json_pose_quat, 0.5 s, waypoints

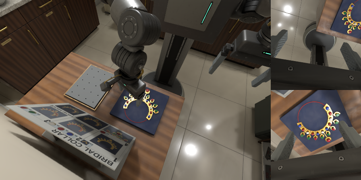R 590 -110 213, -1 0 -100, -40 -91 0, 90. L 500 180 383, 0 0 -100, 0 -100 0, 110. Base. Camera 826 -6 679, -49 -17 -85, -37 93 3
{"right": {"position": [0.590, -0.110, 0.213], "rotation": [0.000, 0.978, -0.207, -0.003], "gripper": 0.090}, "left": {"position": [0.500, 0.180, 0.383], "rotation": [0.000, -1.000, 0.000, 0.001], "gripper": 0.110}, "base": [0.000, 0.000, 0.000]}

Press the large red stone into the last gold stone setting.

{"right": {"position": [0.590, -0.110, 0.215], "rotation": [0.002, 0.978, -0.207, 0.001]}, "left": {"position": [0.500, 0.181, 0.383]}, "base": [0.000, 0.000, -0.001]}
